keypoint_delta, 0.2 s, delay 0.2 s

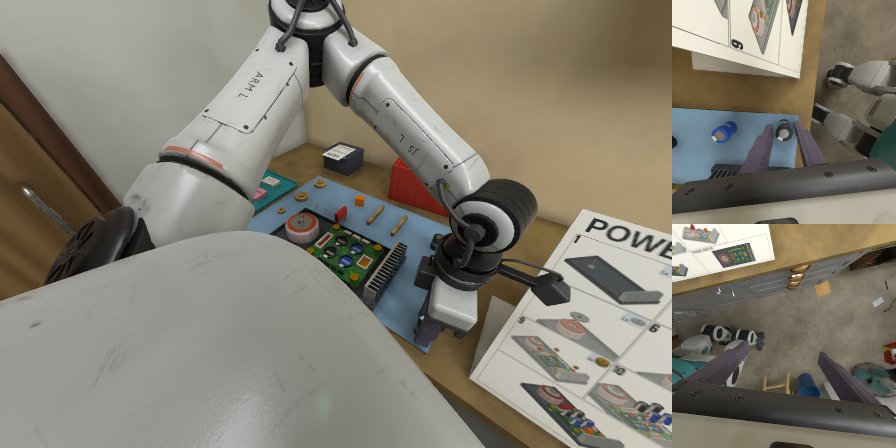R 396 223 -324, 0 100 0, 54 0 -84, 128. L 159 405 176, 0 100 0, -42 0 -91, 39. Base. Head 58 42. Camera 440, 0 67 74, 100 0 0

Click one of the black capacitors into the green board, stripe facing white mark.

L500500500516500536483500465 B500500500 E499500
